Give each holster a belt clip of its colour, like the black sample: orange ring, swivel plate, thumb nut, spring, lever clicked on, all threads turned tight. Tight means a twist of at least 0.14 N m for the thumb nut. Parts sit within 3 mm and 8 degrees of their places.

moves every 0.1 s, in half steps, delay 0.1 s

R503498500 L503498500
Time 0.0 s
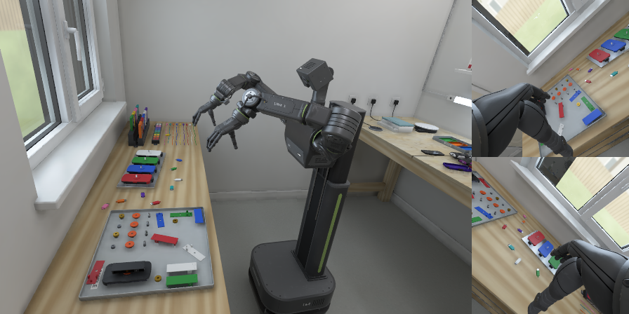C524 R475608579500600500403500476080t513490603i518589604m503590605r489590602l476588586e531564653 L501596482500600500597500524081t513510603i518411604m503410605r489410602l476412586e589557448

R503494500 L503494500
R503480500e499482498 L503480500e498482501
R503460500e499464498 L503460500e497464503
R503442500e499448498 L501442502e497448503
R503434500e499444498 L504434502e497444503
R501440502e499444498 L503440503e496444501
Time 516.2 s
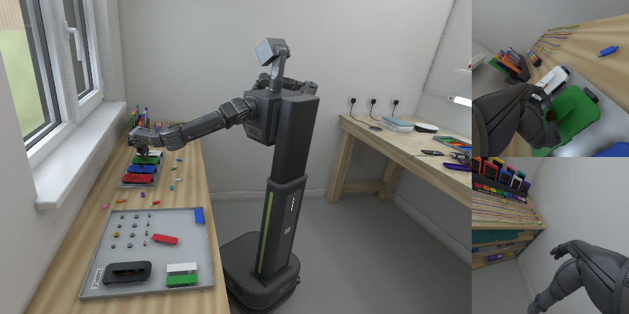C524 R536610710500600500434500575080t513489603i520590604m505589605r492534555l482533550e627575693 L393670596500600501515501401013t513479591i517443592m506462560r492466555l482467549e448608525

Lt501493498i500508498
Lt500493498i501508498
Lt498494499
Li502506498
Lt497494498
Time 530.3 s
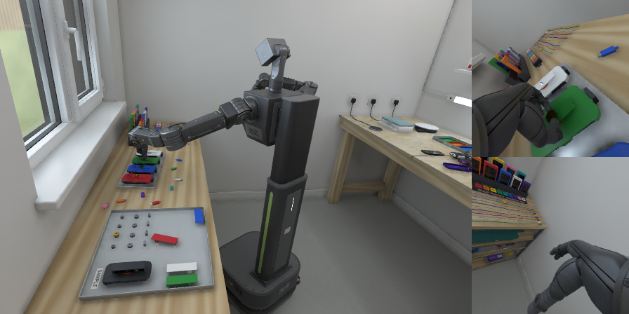C524 R536610710500600500434500575080t513489603i520590604m505589605r492534555l482533550e627575693 L393670596500600501515501401009t516476591i515447592m506462560r492466555l482467549e448608525

Lt496494498
Lt496493498i503507497
Lt497493498i503507498
Lt497493498
Lt499493498i501506498
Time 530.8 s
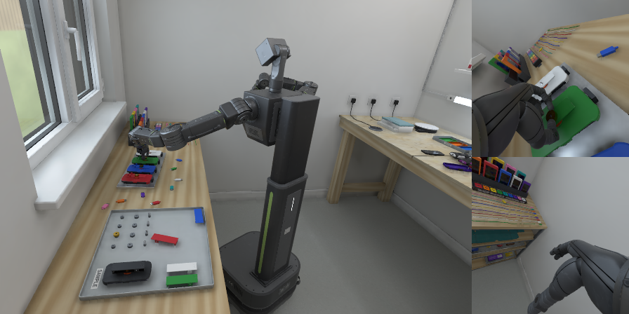C524 R536610710500600500434500575080t513489603i520590604m505589605r492534555l482533550e627575693 L393670596500600500515501401006t510475591i520449592m506462560r492466555l482467549e448608525

Lt497499500i502501500
Lt496501500i503498500
Lt496502500i504496500
Lt499503500i501495500
Lt504503500i496495500
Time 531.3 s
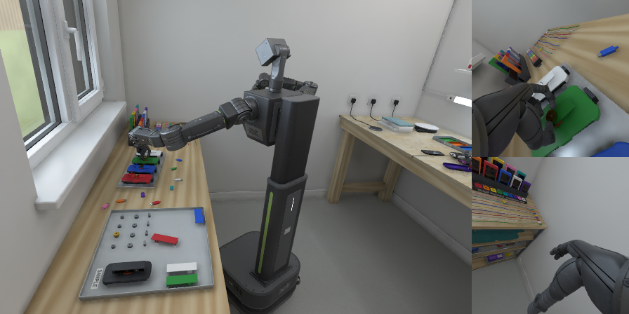C524 R536610710500600500434500575080t513489603i520590604m505589605r492534555l482533550e627576693 L393670596500600500515501401007t505475591i525449592m506462560r492466555l482467549e448608525

Lt509503500i492496500
Lt510502500i490497500
Lt508501500i493500500
Lt504498499i497504499
Lt501494498i500508498
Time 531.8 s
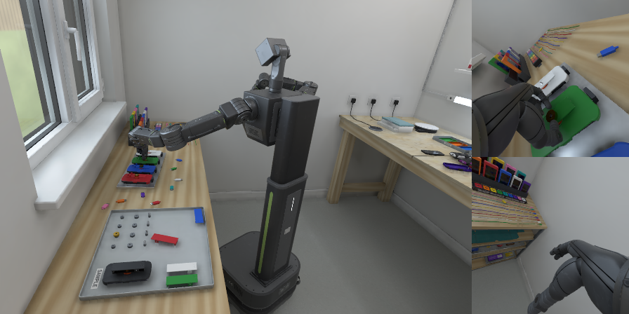C524 R536610710500600500434500575080t513489603i520590604m505589605r492534555l482533550e627575693 L393670596500600501515501401013t515478591i515443592m506462560r492466555l482467549e448608525

Lt500492498i501509498
Lt499494499
Lt498494498
Lt497494498i502506498
Lt496494498i503506497
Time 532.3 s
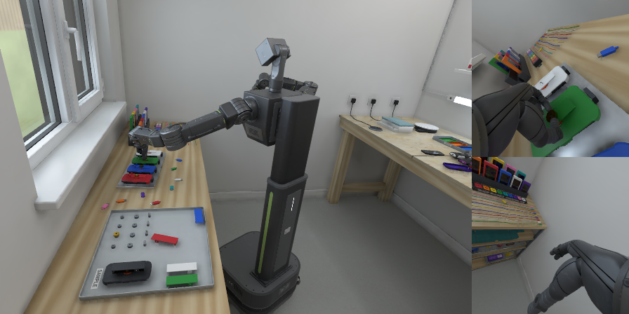C524 R536610710500600500434500575080t513489603i520590604m505589605r492534555l482533550e627575693 L393670596500600501515501401009t516476591i515447593m506462560r492466555l482467549e448608525

Lt496493498i503507497
Lt496493498i503507498
Lt497493498i502507498
Lt498492498i502507498
hold
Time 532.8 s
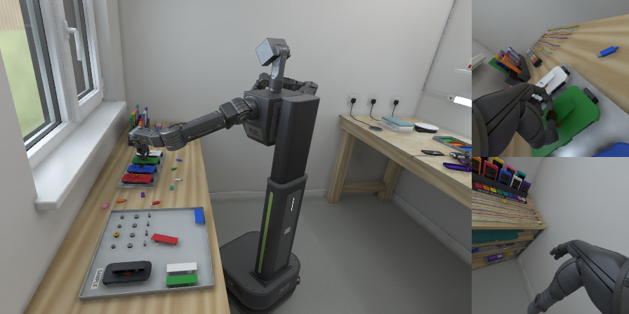C524 R536610710500600500434500575080t513489603i520590604m505589605r492534555l482533550e627575693 L393670596500600501515501401006t509475591i521449592m506462560r492466555l482467549e448608525

Lt497500500i503499500
Lt496502500i503496500
Lt497503500i503495500
Lt501503500i498495500
Lt507503500i493496500
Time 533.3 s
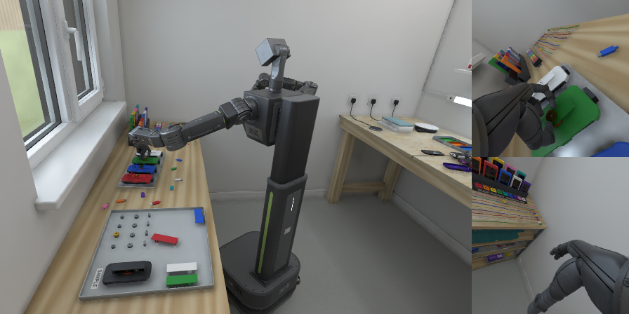C524 R536610710500600500434500575080t513489603i520590604m505589605r492534555l482533550e627576693 L393670596500600500515501401008t504475591i526447592m506462560r492466555l482467549e448608525

Lt510503500i490497500
Lt510502500i492499500
Lt506499499i496502499
Lt502495499i499506499
Lt500493498i501508498
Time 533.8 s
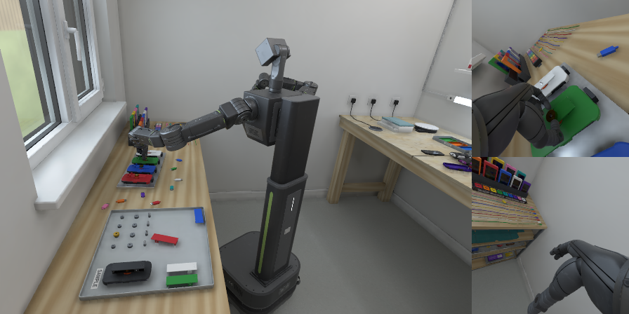C524 R536610710500600500434500575080t513489603i520590604m505589605r492534555l482533550e627575693 L393670596500600501515501401013t516478591i515444592m506462560r492466555l482467549e448608525

Lt498494498i501507498
hold
Lt497494498i501506498
Lt497494498i502506498
Lt496494498i503506498
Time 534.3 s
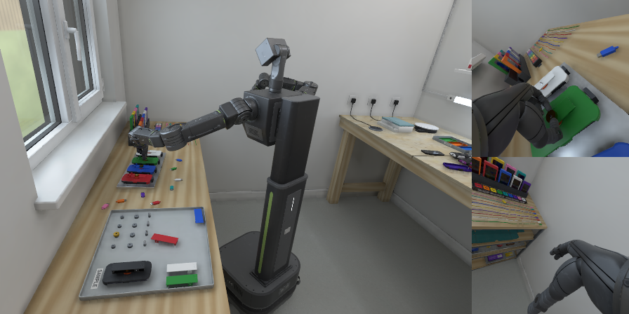C524 R536610710500600500434500575080t513489603i520590604m505589605r492534555l482533550e627575693 L393670596500600501515501401008t515476591i515447592m506462560r492466555l482467549e448608525

Lt496493498i503507498
Lt496493498i503507498
Lt497492498i502507498
hold
Lt497499500i502500500
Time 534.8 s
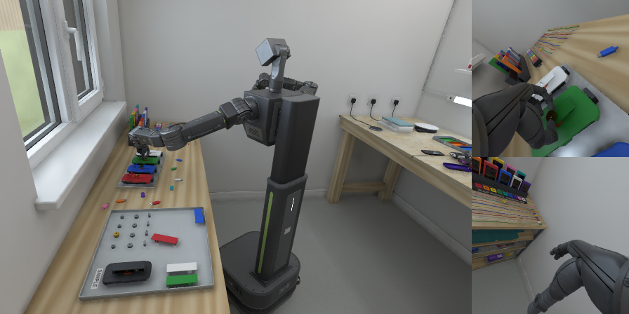C524 R536610710500600500434500575080t513489603i520590604m505589605r492534555l482533550e627575693 L393670596499600501515501401006t509474591i521450593m506462560r492466555l482467549e448608525

Lt496502500i503497500
Li504496500
Lt500503500i501496500
Lt505503500i496496500
Lt509503500i491496500
